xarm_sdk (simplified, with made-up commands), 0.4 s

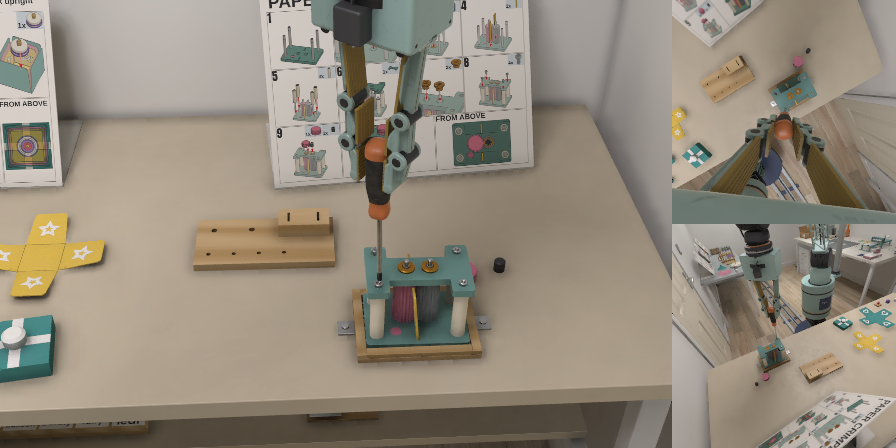R 495 -593 287, -1 -1 -100, -62 -78 1, 30. Base. Camera -322 -510 869, 77 -3 -63, -5 -100 0
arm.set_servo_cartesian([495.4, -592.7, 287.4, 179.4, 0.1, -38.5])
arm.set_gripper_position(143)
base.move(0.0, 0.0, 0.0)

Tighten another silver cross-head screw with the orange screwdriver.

arm.set_servo_cartesian([497.7, -593.9, 279.3, 180.0, -0.1, -77.4])
arm.set_gripper_position(98)
base.move(-0.2, 0.0, 0.0)
